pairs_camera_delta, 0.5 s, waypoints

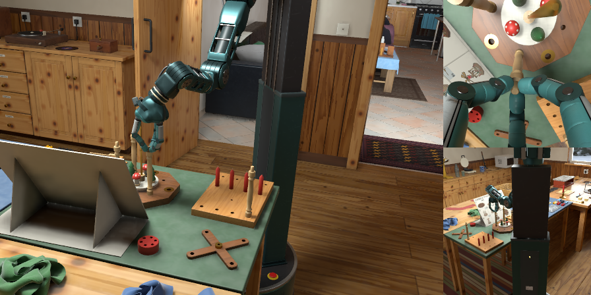R -219 0 1357, -12 91 39, 97 2 24, 5, tips 0 -14 152, 9 5 150, -8 5 149. Base. Camera 1502, 5 -92 -38

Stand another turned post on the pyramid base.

position x=+0 y=+3 z=+1 grip=+5 thumb thumb_x=+0 thumb_y=-3 thumb_z=+0 index index_x=+2 index_y=+1 index_z=+1 middle middle_x=-3 middle_y=+1 middle_z=+1
